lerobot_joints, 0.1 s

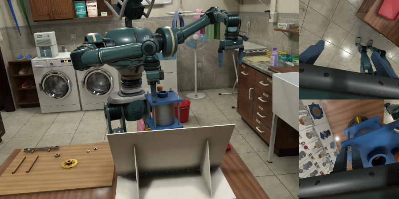R joints 92 21 -83 78 -90 97 -14, 524 -81 1109, 0 2 -100, -94 33 1, 12. L joints -18 116 21 105 114 -85 23, 395 407 1168, 0 0 -100, 0 -100 0, 110. Torso joints 489. Base. Camera 1488 -485 1463, -88 35 -33, 39 92 -6
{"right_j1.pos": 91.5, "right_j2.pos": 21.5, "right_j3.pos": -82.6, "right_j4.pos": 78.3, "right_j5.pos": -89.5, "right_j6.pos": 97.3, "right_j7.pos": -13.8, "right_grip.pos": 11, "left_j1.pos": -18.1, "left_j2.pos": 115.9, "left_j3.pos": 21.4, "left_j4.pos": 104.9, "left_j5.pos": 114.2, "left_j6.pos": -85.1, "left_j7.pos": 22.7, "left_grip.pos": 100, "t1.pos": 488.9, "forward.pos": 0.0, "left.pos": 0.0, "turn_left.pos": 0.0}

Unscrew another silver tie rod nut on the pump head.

{"right_j1.pos": 91.5, "right_j2.pos": 21.9, "right_j3.pos": -82.5, "right_j4.pos": 78.5, "right_j5.pos": -89.7, "right_j6.pos": 97.8, "right_j7.pos": -39.8, "right_grip.pos": 0, "left_j1.pos": -18.1, "left_j2.pos": 116.0, "left_j3.pos": 21.5, "left_j4.pos": 105.0, "left_j5.pos": 114.2, "left_j6.pos": -85.1, "left_j7.pos": 22.9, "left_grip.pos": 100, "t1.pos": 488.9, "forward.pos": -0.1, "left.pos": -0.2, "turn_left.pos": 0.0}
